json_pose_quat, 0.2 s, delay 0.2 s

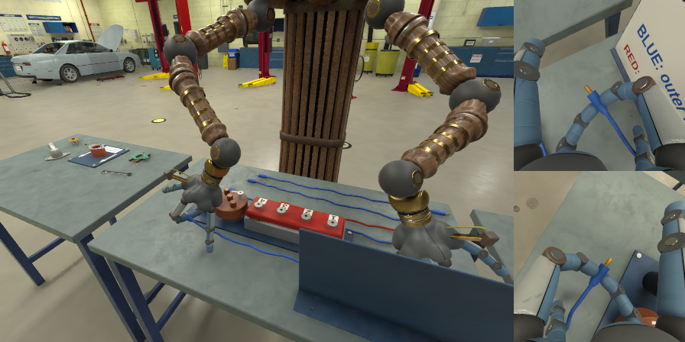R 772 -230 78, 18 -50 -85, -93 19 -31, 12, tips 0 -15 162, 130 0 171, 0 16 162, -126 0 173. L 744 474 79, 14 52 -84, 91 25 31, 12, tips 0 15 162, 118 0 177, 0 -16 162, -115 0 177. Base. Camera 1211 215 592, -79 -34 -51, -39 92 -2
{"right": {"position": [0.772, -0.230, 0.078], "rotation": [0.083, 0.577, -0.768, 0.265], "gripper": 0.012, "thumb": [0.000, -0.015, 0.162], "index": [0.130, 0.000, 0.171], "middle": [0.000, 0.016, 0.162], "ring": [-0.126, 0.000, 0.173]}, "left": {"position": [0.744, 0.474, 0.079], "rotation": [0.093, -0.550, -0.786, -0.265], "gripper": 0.012, "thumb": [0.000, 0.015, 0.162], "index": [0.118, 0.000, 0.177], "middle": [0.000, -0.016, 0.162], "ring": [-0.115, 0.000, 0.177]}, "base": [0.000, 0.000, 0.000]}

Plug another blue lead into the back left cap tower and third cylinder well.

{"right": {"position": [0.773, -0.233, 0.109], "rotation": [0.108, 0.507, -0.742, 0.425], "gripper": 0.000, "thumb": [0.000, -0.011, 0.159], "middle": [0.000, 0.009, 0.157], "ring": [-0.129, 0.000, 0.170]}, "left": {"position": [0.746, 0.478, 0.110], "rotation": [0.128, -0.476, -0.759, -0.426], "gripper": 0.000, "thumb": [0.000, 0.010, 0.159], "middle": [0.000, -0.008, 0.157]}}
